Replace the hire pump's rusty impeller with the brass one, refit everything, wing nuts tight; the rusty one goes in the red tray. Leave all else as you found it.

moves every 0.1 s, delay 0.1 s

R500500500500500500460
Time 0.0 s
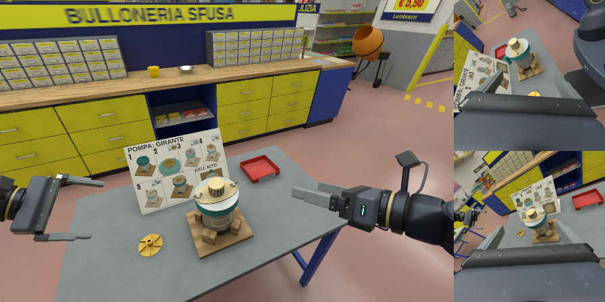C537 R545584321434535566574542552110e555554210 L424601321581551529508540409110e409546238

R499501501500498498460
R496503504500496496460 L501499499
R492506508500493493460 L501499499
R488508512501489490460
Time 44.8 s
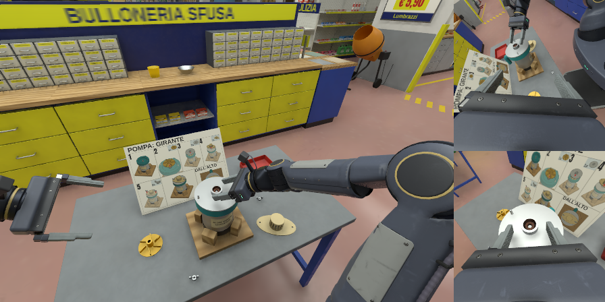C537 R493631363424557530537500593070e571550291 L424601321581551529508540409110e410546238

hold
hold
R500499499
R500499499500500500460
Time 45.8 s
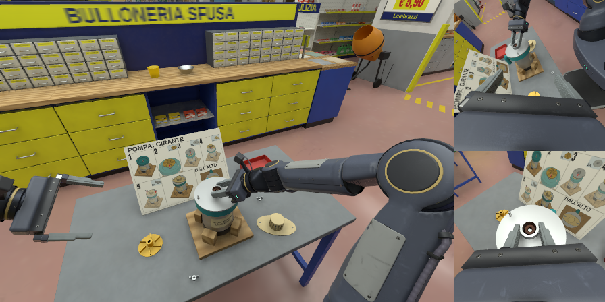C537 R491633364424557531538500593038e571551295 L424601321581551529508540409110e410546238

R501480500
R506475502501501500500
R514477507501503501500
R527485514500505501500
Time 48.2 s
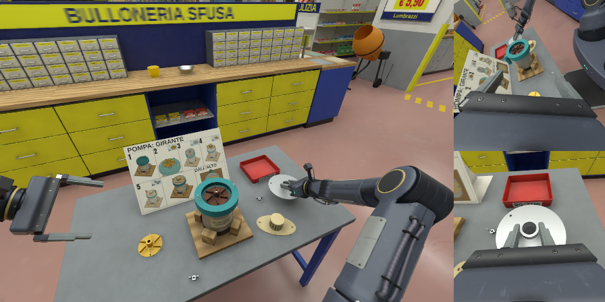C537 R569672407460558571588501548038e593579311 L424601321581551529508540409110e409546237

R501520499e511521504
R499513499e506514503
R499509499e503510503
R499507499e503508502
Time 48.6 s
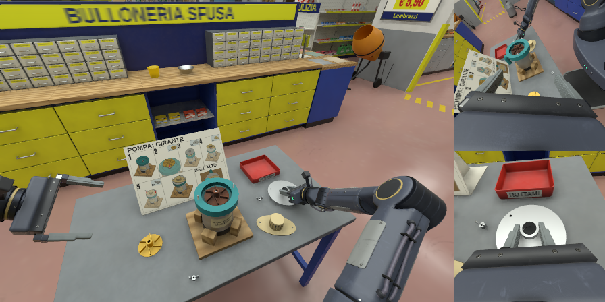C537 R570682407460558571587501548038e597589313 L424601321581551529508540409110e409546237

R500506499e502507502
Re501504501
R500501498
hold
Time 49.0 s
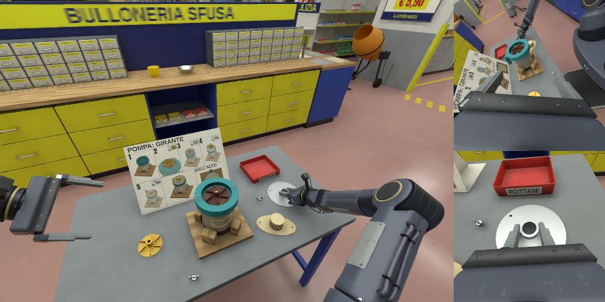C537 R570684407460557572587500549038e598591314 L424601321581551529508540409110e409546237

hold
R500499499500500500500
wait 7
R500499499500500500518
hold
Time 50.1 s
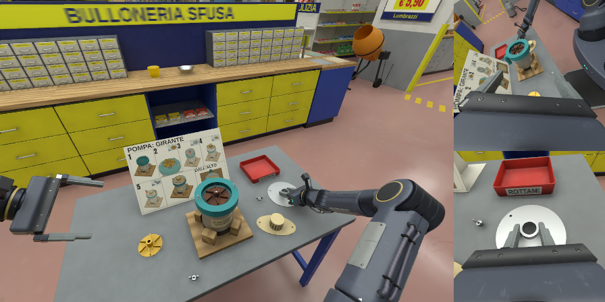C537 R570684407460557572587500548038e599591313 L424601321581551529508540409110e409546237

hold
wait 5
R499499499
hold
R499499499500501500500
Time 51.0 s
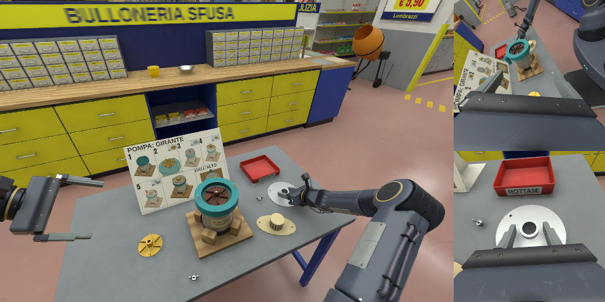C537 R570684407460557572587500548056e598591313 L424601321581551529508540409110e409546237

hold
R500499499500500500500
hold
R500493498
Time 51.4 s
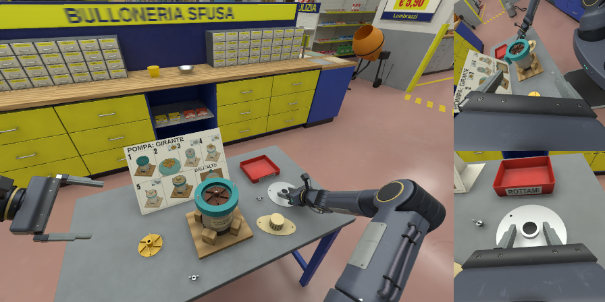C537 R570684407461557572588501548056e599591313 L424601321581551529508540409110e409546237

R501486495
R499475491500498500500
R494465488500495500500
R486457487500491500500
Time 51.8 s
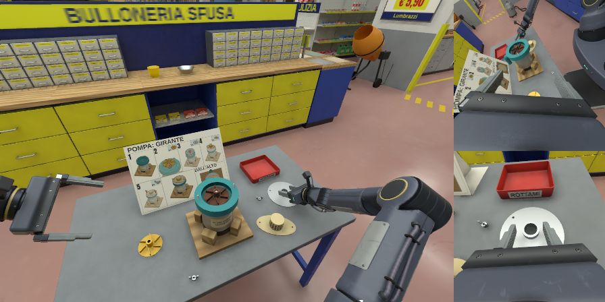C537 R569676405459557571587501550056e596582310 L424601321581551529508540409110e409546237

R478455486500488500500
R473455486499487500500
R472455486499486499500
R472455486500486499500
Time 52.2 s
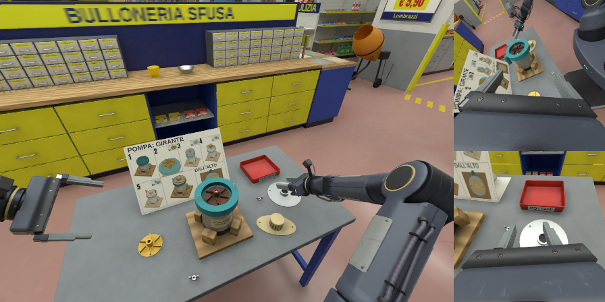C537 R560657399448558563577501564056e587567305 L424601321581551529508540409110e409546238

R472454485500485500500
R471456483500484500500
R469459482500484500500
R466462478500484500500
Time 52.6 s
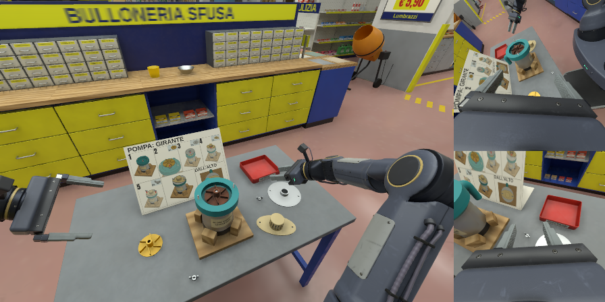C537 R548638393436558550561500579056e581558299 L424601321581551529508540409110e409546238

R463466475500484499500
R462473471500484499500
R460480468499485500500
R459488466499486500500
